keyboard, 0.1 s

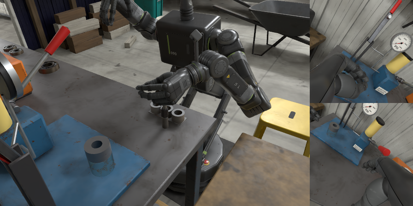R -139 239 908, 0 100 0, -61 0 -80, 96, tips 15 -12 123, 21 106 124, 4 106 125, -13 107 122, -28 104 102. L -54 350 574, -95 26 19, 20 -1 98, 0, tips 15 -41 124, 23 -51 125, 6 -51 125, -10 -40 62, -21 -40 56. Camera 566, -3 57 82, 100 5 0

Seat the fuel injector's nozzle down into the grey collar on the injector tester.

L> d9 f4 w3 e2 z43 thumb 0 10 0 index -1 -8 0 middle 0 -10 -1
